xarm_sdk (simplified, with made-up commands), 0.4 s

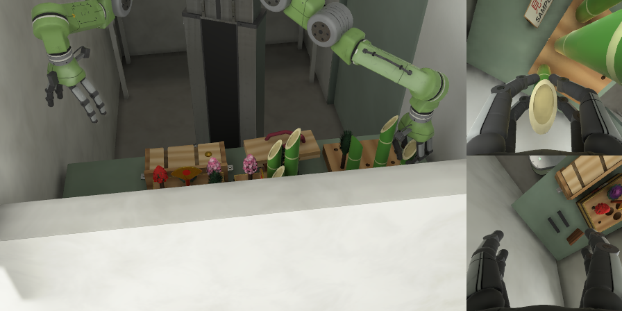R 564 -153 304, 0 0 -100, 14 99 0, 126, tips 18 -74 147, 18 74 147, -18 74 147, -18 -74 147. L 257 707 105, 0 0 -100, -52 -86 0, 13, tips 19 14 146, 18 -15 146, -18 -14 146, -18 13 146. Base. Camera 1433 644 1188, -66 -27 -70, -35 94 -3
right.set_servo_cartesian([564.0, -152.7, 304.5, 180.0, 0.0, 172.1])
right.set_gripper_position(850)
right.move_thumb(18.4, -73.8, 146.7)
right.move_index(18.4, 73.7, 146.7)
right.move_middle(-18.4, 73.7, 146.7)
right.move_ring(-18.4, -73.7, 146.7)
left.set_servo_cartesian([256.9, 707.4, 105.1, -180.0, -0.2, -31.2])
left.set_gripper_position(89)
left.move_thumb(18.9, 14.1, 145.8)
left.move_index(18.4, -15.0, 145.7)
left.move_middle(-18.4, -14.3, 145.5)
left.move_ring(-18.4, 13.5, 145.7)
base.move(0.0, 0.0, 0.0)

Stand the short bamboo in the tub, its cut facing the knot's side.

left.set_servo_cartesian([257.0, 707.5, 104.9, -180.0, -0.2, -26.7])
left.set_gripper_position(0)
left.move_thumb(18.4, 5.8, 142.7)
left.move_index(18.4, -2.5, 140.9)
left.move_middle(-18.4, -1.3, 140.6)
left.move_ring(-18.4, 1.2, 140.1)
base.move(0.2, -0.1, 0.0)
